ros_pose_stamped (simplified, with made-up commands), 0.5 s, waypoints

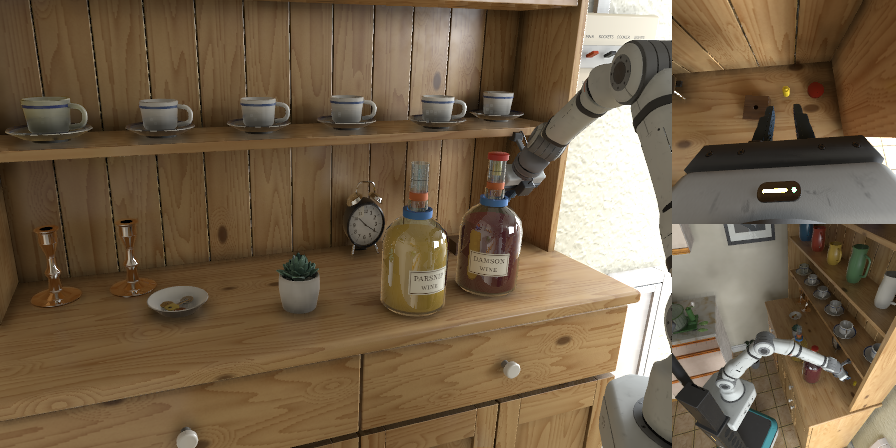R 373 -665 148, 41 -50 -76, -77 -63 0, 26. Base. Camera 340 780 521, 30 -90 -31, -95 -31 1
pose: {position: {x: 0.3726, y: -0.6645, z: 0.1476}, orientation: {x: 0.848, y: -0.401, z: 0.312, w: 0.149}}
gripper: {position: 0.0264}
base: {forward: 0.0000, left: 0.0000, turn_left: 0.000}

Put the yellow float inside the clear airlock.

pose: {position: {x: 0.4231, y: -0.7334, z: 0.0499}, orientation: {x: 0.849, y: -0.404, z: 0.308, w: 0.149}}
